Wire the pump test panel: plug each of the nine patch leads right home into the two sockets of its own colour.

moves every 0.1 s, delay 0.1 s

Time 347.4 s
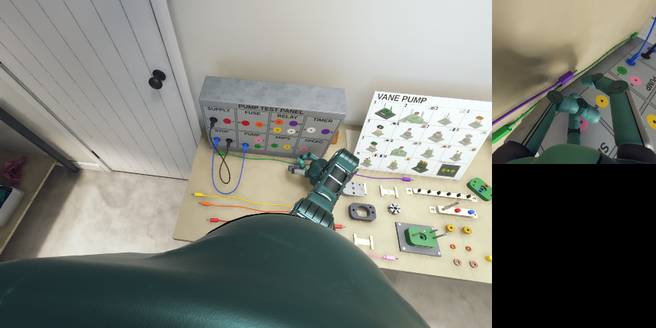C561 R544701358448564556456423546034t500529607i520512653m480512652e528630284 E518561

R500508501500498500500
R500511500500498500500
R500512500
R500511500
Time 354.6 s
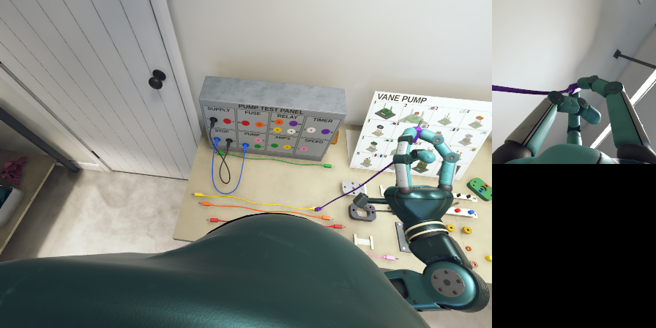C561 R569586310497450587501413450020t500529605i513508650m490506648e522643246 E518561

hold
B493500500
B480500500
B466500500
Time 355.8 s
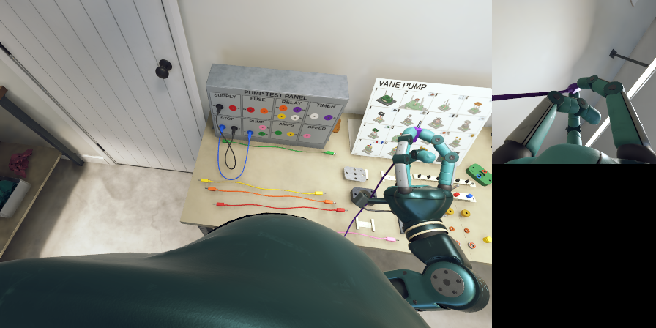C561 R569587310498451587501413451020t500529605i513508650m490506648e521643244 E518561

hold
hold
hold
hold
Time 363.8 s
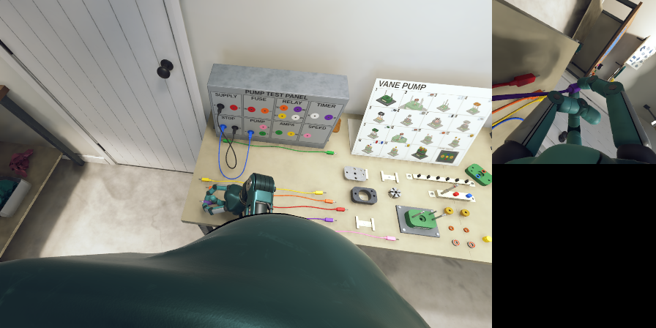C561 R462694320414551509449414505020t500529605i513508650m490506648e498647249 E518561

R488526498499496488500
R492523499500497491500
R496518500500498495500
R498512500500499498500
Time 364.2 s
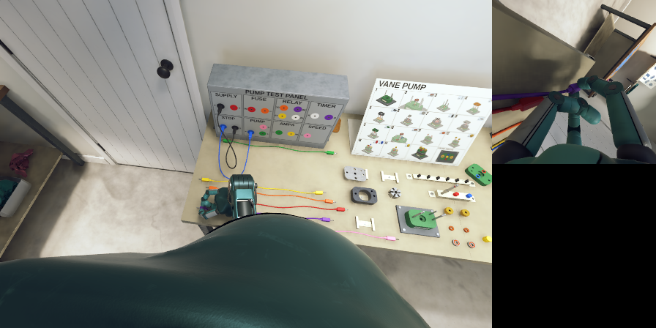C561 R457705319423564504436423503020t500529605i513508650m490506648e497647252 E518561

R500507500
R500505500
hold
hold
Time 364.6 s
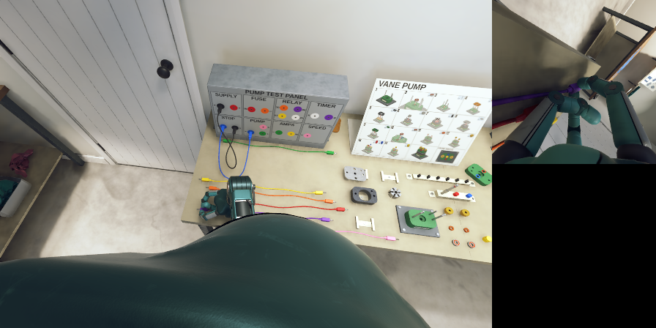C561 R457708319423564503436423503020t500529605i513508650m490506648e496646253 E518561

hold
Rt500500502i509505499m491505499
hold
Ri509505498m491505498
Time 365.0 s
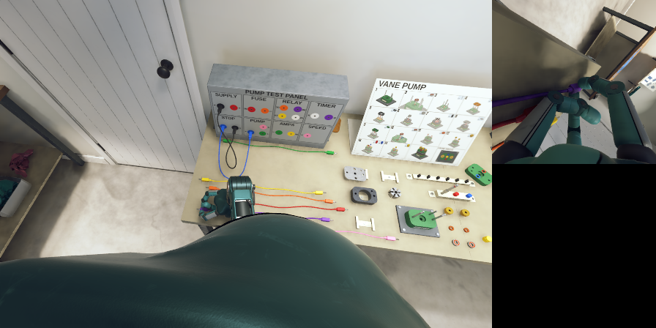C561 R457708319423564503436423503024t500530606i516509649m488507646e496647253 E518561

Ri508504500m489507500
Rt500500498i502501502m494503504
Ri499499504m500500504
Ri497498503m504498503
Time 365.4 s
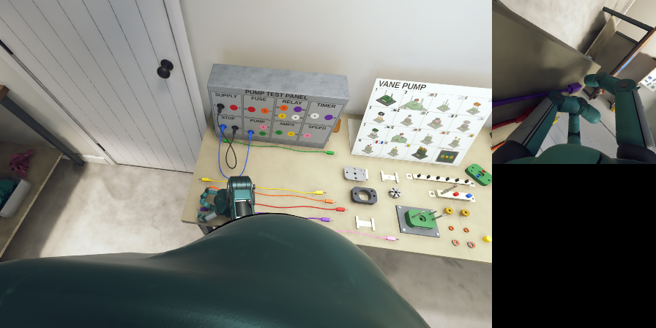C561 R457708319423564503436423503039t500530606i524514650m477513648e496647253 E518561

Rm502499503
Rt500500501
hold
Rt500500502m500500501
Rt500500501
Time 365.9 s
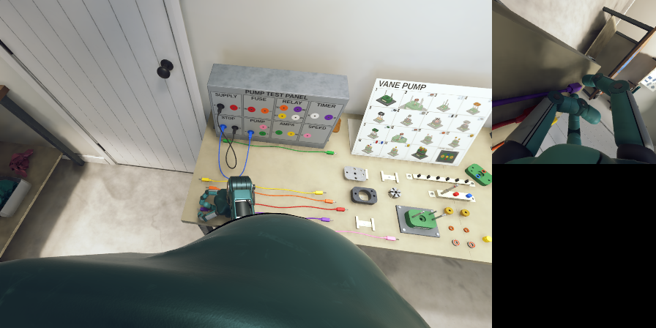C561 R457708319423564503436423503035t500530606i521512652m479512652e496647253 E518561

hold
R501496500
R502492500500501500500
R509489501501503500500
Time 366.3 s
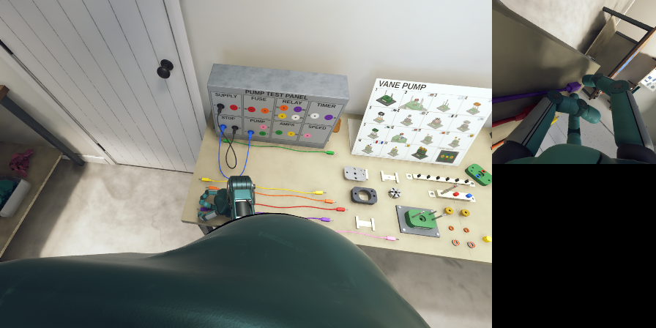C561 R457707319423564504436423503035t500530606i521512652m479512652e496647253 E518561

R518487503501506500500
R530486505502510500500
R539487507502513499500
R548490508503516499500
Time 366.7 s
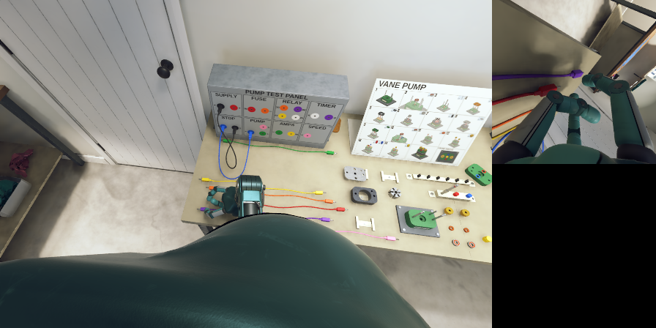C561 R466702321425564513436423508035t500530606i521512652m479512652e497647250 E518561

R552493510503518499500
R554495510503519498500
R554495511503519498500
R554495511503519498500
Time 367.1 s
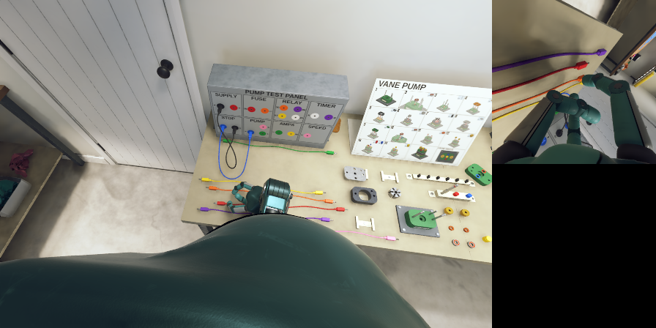C561 R488699325432565534438424521035t500530606i521512652m479512652e498647246 E518561

R553495511503519497500
R553496511503519497500
R553496511503519497500
R554496511502519497500
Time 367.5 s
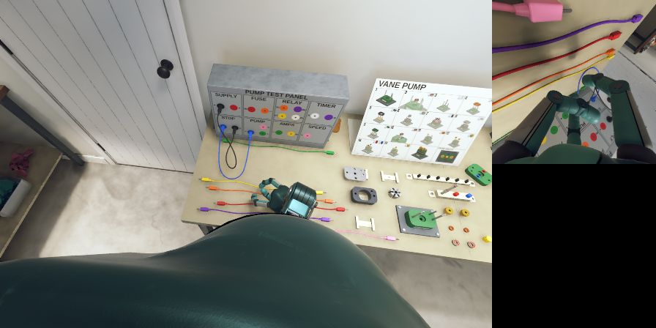C561 R511697330446565554444425534035t500530606i521512652m479512652e499647247 E518561

R553496512502520496500
R553497512501520496500
R553497512501519496500
R553497512501519497500
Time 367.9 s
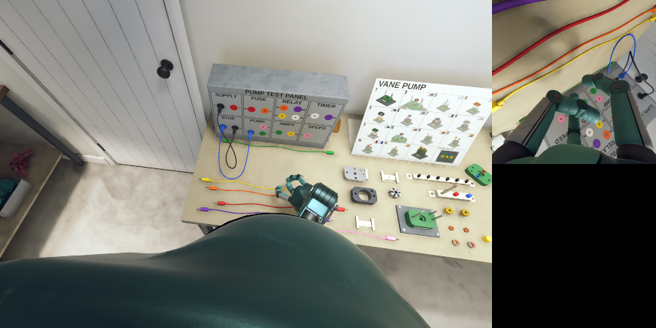C561 R534695335466565568451426547035t500530606i521512652m479512652e503646251 E518561

R552496512502519496500
R552496512501519496500
R551496512501519496500
R547496511500517497500
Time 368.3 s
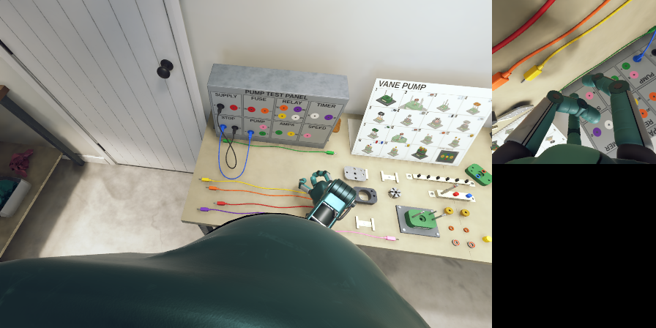C561 R556694340488565575462427557035t500530606i521512652m479512652e510645257 E518561

R540497509500514497500
R529498507500510498500
R518499505500507498500
R508499502
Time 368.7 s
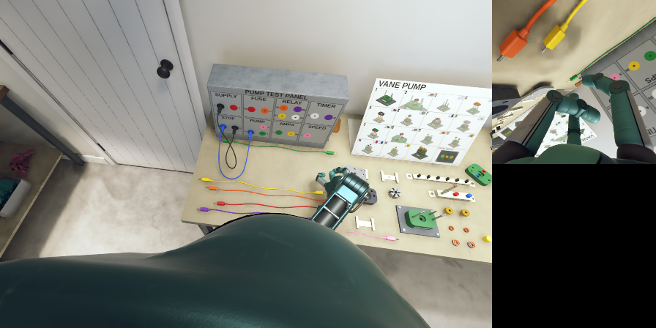C561 R572693343504565576471428563035t500530606i521512652m479512652e517642263 E518561

R502499501
hold
hold
B501500500
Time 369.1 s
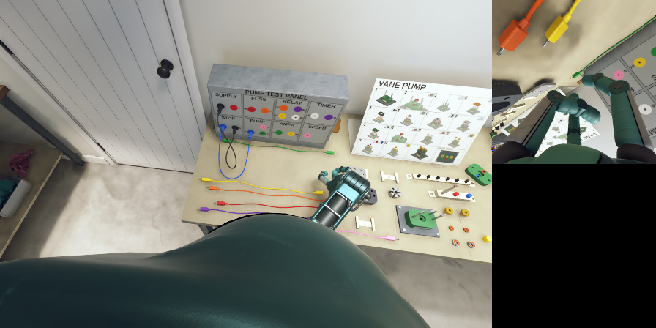C561 R573693344506565576471428564035t500530606i521512652m479512652e518642264 E518561

B509500500
B522500500
B531500500
B529500500
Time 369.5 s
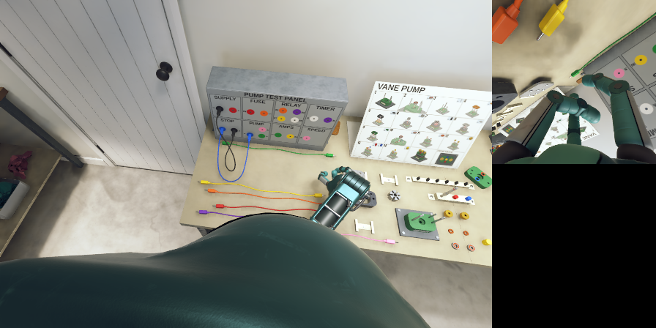C560 R573692345506564576471428563035t500530606i521512652m479512652e518642265 E518561

B516500500
hold
hold
hold
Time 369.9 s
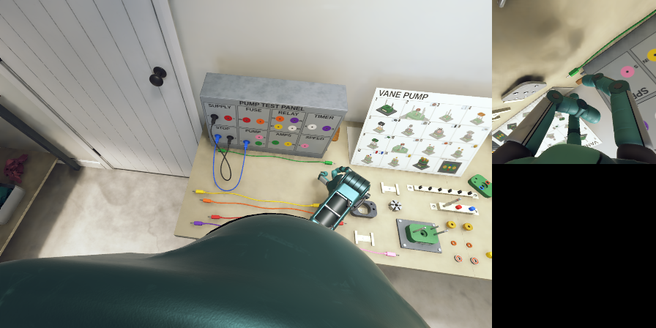C561 R573693342506565575471429564035t500530606i521512652m479512652e517642262 E518561

hold
hold
hold
hold
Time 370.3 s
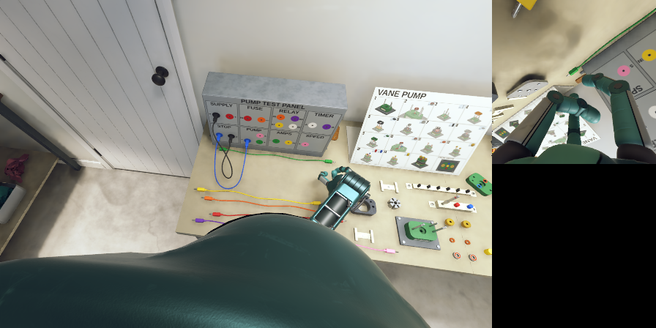C561 R573693343506565576471429564035t500530606i521512652m479512652e518642264 E518561

hold
hold
hold
R502501507500501499500
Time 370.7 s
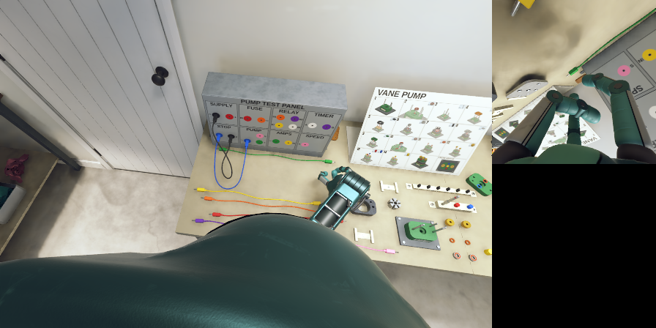C561 R573693344506565576471428563035t500530606i521512652m479512652e518642265 E518561

R505503515
R509503524501502498500
R512503531501503496500
R515504539502504495500
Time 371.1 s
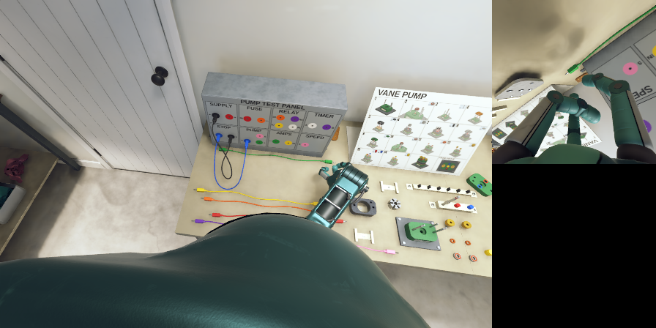C561 R576694350509564576471429564035t500530606i521512652m479512652e520640268 E518561

R516506543502505495500
R514507538501504496500
R511508529500503497500
R506508516500502498500
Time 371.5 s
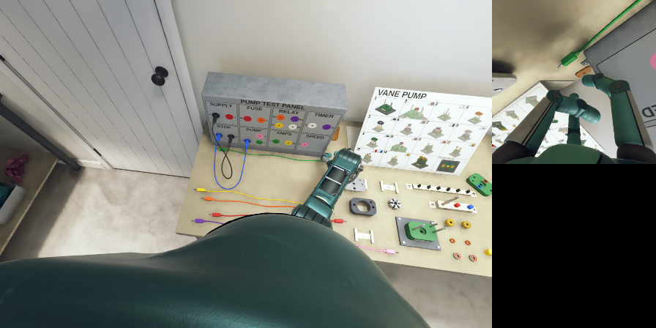C561 R582696366517562577470429564035t500530606i521512652m479512652e527632281 E518561

R502507507
R500505501
R500503500
hold
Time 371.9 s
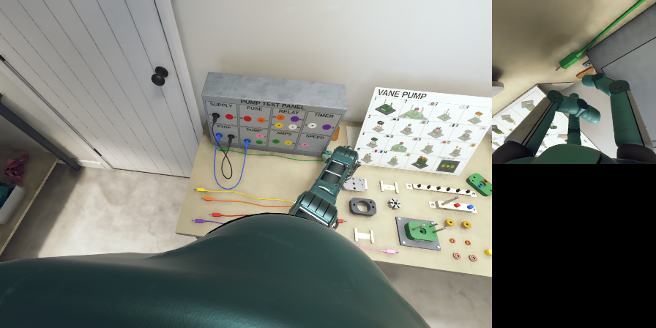C561 R583699370519561577470429564035t500530606i521512652m479512652e530628287 E518561

hold
hold
hold
R500504500
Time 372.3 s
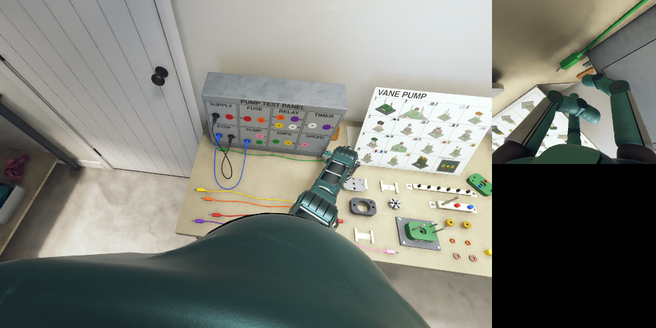C561 R583699369519561576470430564035t500530606i521512652m479512652e530627287 E518561

R501508500500501499500
R501511501
R500513501
R500511501
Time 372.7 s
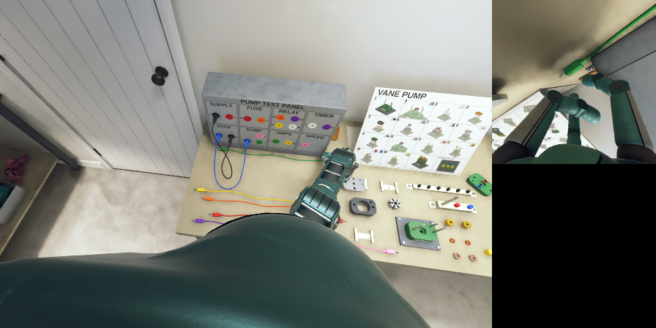C561 R584703370520561576470430564035t500530606i520512652m479512652e531626289 E518561

R500509501i500500501
R500506501
R500504500i501501502
R500502498
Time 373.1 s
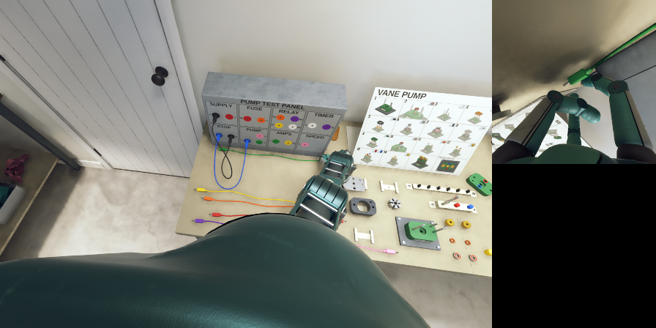C561 R584706370520561577470430564034t500530606i519511653m479512652e534621293 E518561

R499501496i503502501
R499501491
R498500487i500500499
R497500483
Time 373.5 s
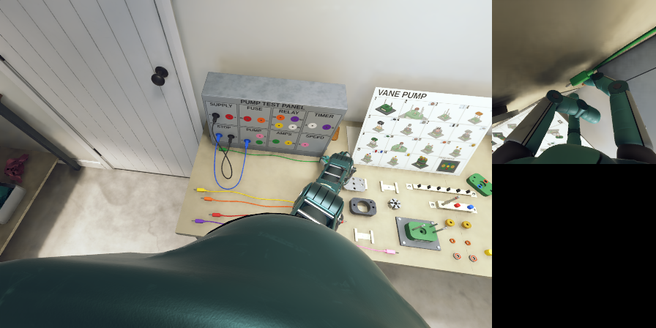C561 R584706367520561576470430565036t500530606i522513654m479512652e533624290 E518561

R497500481i498499498
R497500480i499499499
R498500481
R498501483
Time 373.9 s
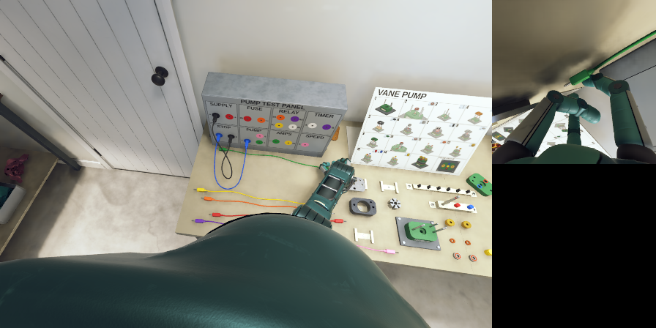C561 R582706360520561576470430565035t500530606i520512652m479512652e527633281 E518561

R498500485
R498500489i500500501
R499499493
R500494497
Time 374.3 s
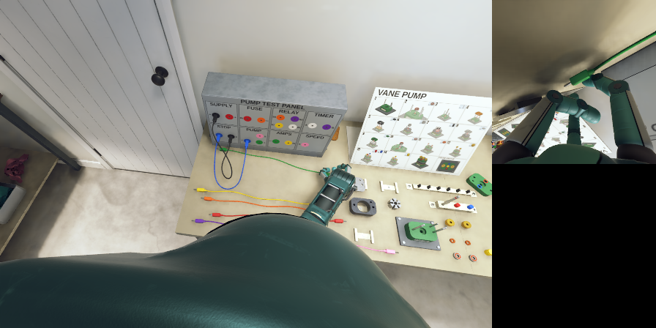C561 R581706354520561576470430565035t500530606i521512653m479512652e524637275 E518561

R500489499
R500486500i500500499
R500487500
R500491500
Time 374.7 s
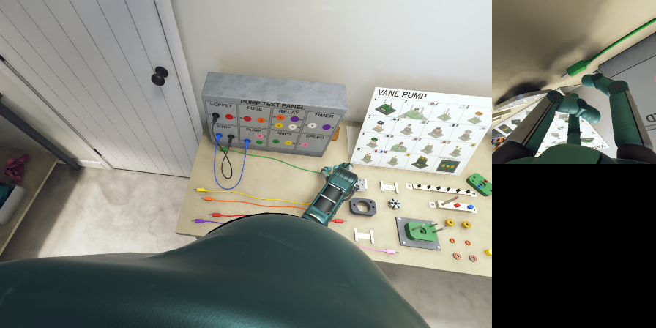C561 R581702353520561576470430565035t500530606i520512653m479512652e522638273 E518561

hold
hold
hold
hold
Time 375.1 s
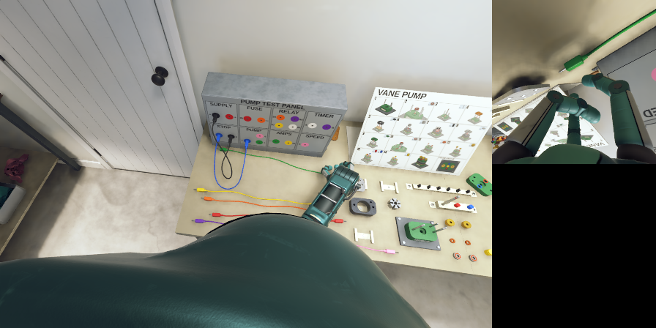C561 R581700353520561576470430565035t500530606i520512652m479512652e522638272 E518561

hold
R499500501500502500500
R499500501500504501500
R498500501500508502500
R498499500500512503500
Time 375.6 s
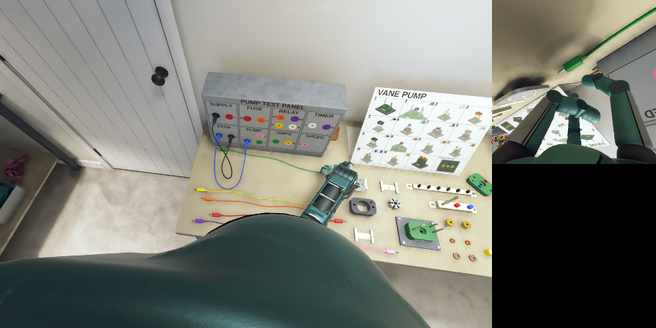C561 R581701354523562575473430566035t500530606i520512652m479512652e522638272 E518561

R497499500500515504500
R497499501501517504500
R497499501501519504500
R496499501501519504500
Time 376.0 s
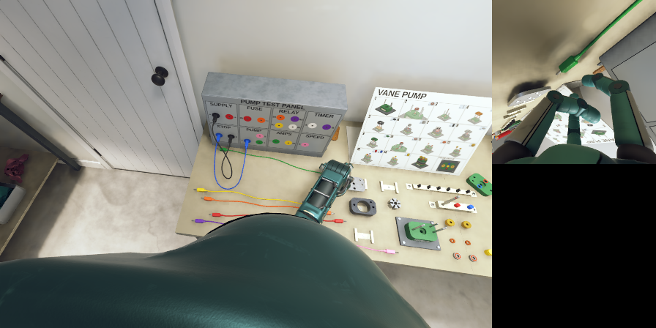C561 R580700354536562569492428569035t500530606i520512652m479512652e520638274 E518561

R495499500501518504500
R495498499502518504500
R494498499502518504500
R494498499503518504500
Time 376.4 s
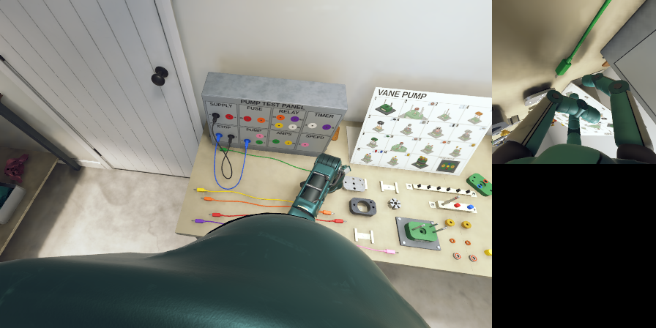C561 R579700353549563559514427567035t500530606i520512652m479512652e518638276 E518561

R493498499503518503500
R494498499503518503500
R494498500503518503500
R495499500504518503500
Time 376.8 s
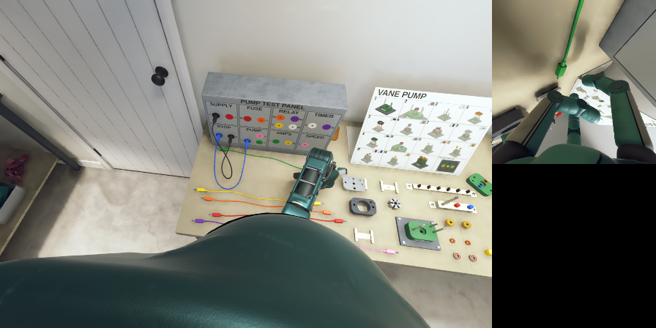C561 R577699353560564548534425557035t500530606i520512652m479512652e516638278 E518561

R495500501504518503500
R495501501504518503500
R496500501504518503500
R496500500504518503500
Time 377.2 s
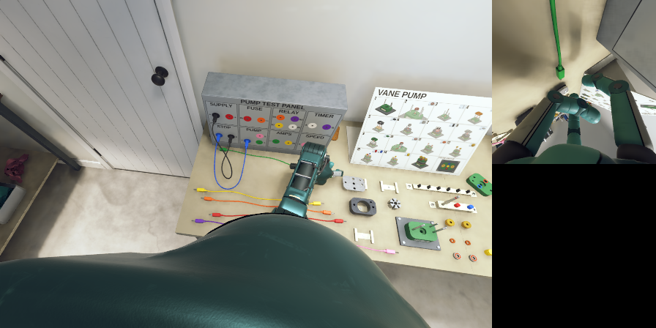C561 R575699353569564534550424542035t500530606i520512652m479512652e516636281 E518561

R496499501504518502500
R496499501504518501500
R496499501504518501500
R497499501504517501500
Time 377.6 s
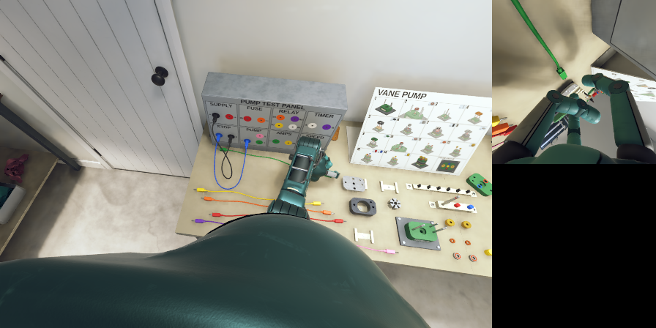C561 R573699352574564519560423523035t500530606i520512652m479512652e516634285 E518561

R498501501504514501500
R498504501503510501500
R499506500502506500500
R500506500501503500500
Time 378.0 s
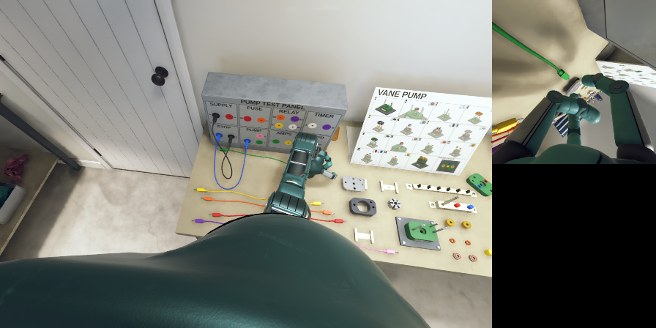C561 R572700352576564509564423508035t500530606i520512652m479512652e516631289 E518561

R500505500
R500504500
hold
hold
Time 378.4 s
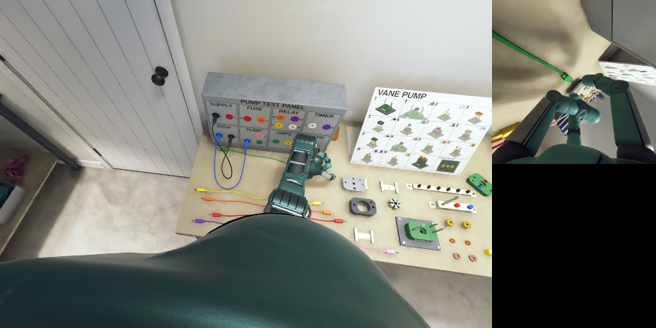C561 R572702352576564508564423506035t500530606i520512652m479512652e516630291 E518561

hold
R500500500
hold
R500502500
R501505500
R501509500499499500500
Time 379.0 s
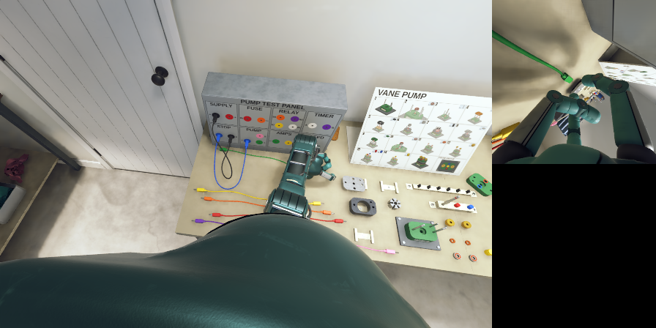C561 R572702352576564508564423506035t500530606i520512652m479512652e516630291 E518561

R501511499
R500511499
R500510500
R500508500
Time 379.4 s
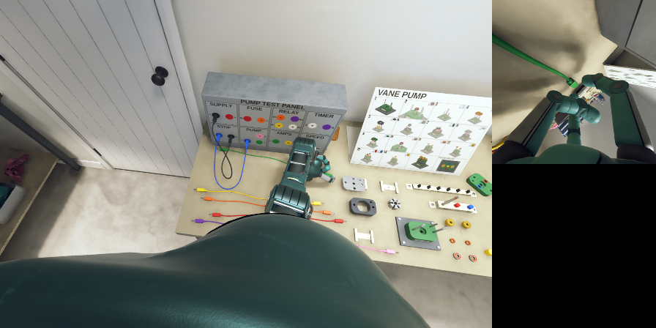C561 R573706352576564508564423507035t500530606i520512652m479512652e517629293 E518561

R500505500
R500503500
hold
hold
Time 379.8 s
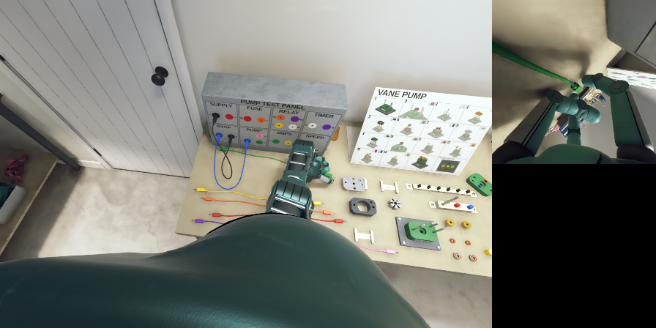C561 R573708352576564508564423507035t500530606i520512652m479512652e518627295 E518561

hold
Ri491495500m509495500
Ri482490491m517490492
Ri482489490m518489490
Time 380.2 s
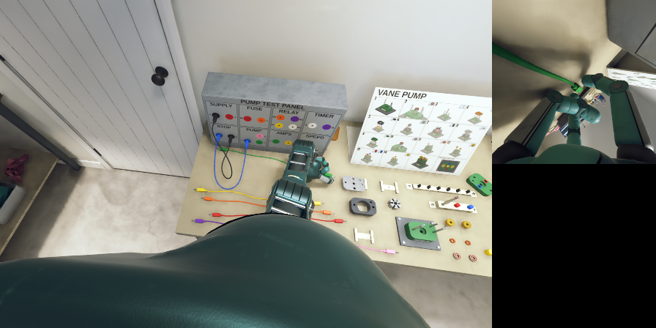C561 R573709352576564508564423507033t500530606i519511652m481511653e518627295 E518561

Ri482490488m518490488
Ri483490488m518490488
Ri483490488
hold
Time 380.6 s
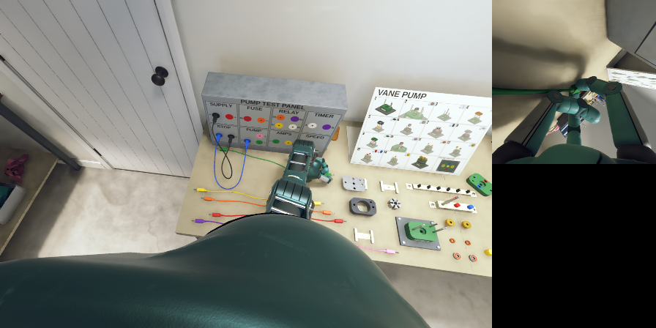C561 R573708352576564508564423507021t500530607i510506648m487507650e518627295 E518561

Ri484491489
hold
hold
R501496499
R502491498500499500500
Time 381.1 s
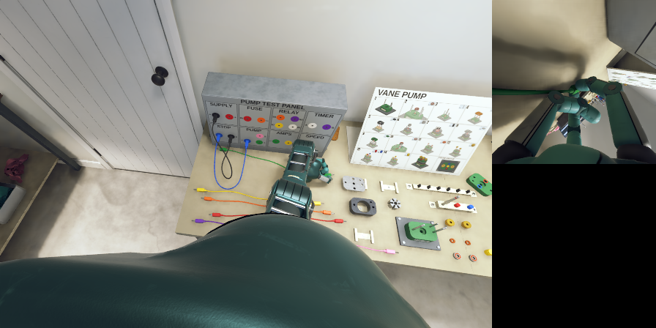C561 R573708352576564508564423507021t500530607i510506648m487507650e518627295 E518561

R505483494501497499500
R509476488501494499500
R515469479500490498500
R520463472500487497500
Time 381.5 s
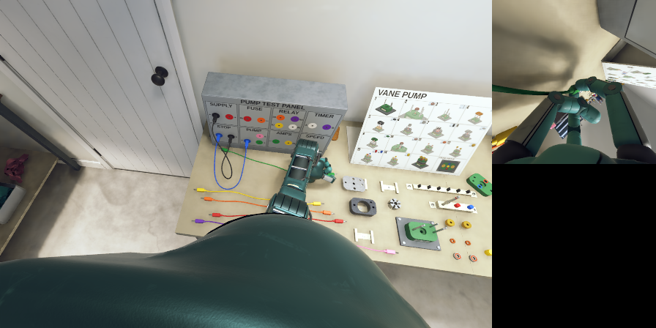C561 R574702349576564512563423510021t500530606i510506648m487507650e516633286 E518561

R523461467501486497500
R524461465501485497500
R525461465501486496500
R526460465501488496500
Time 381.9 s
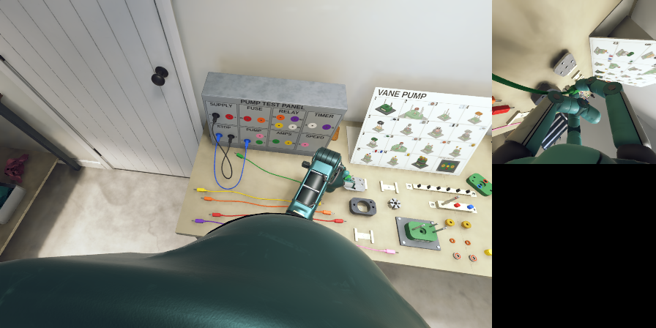C561 R583687337574561527558421521021t500530606i510506648m487507650e514641270 E518561

R526460466501490497500
R525460467501491498500
R524460468501491498500
R522462470501491498500
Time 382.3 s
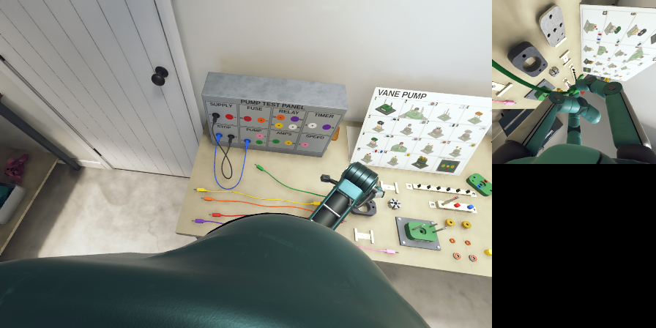C561 R593670323571558540551419528021t500530606i510506648m487507650e516643262 E518561

R513469477501491498500
R501478486500492498500
R485491499500492499500
R471501509500492499500
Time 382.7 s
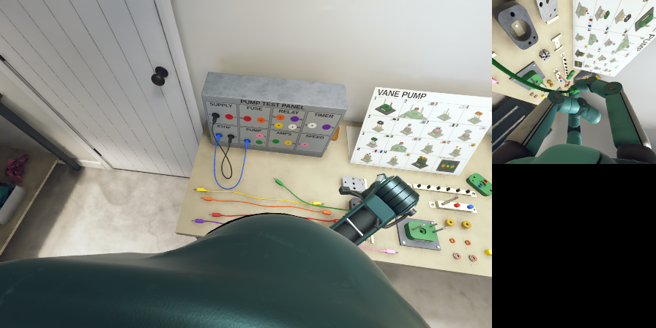C561 R598657314566556550545417534021t500530606i510506648m487507650e519643259 E518561

R460509518500491499500
R454513522500491500500
R452515524500491500500
R452515524500490500500
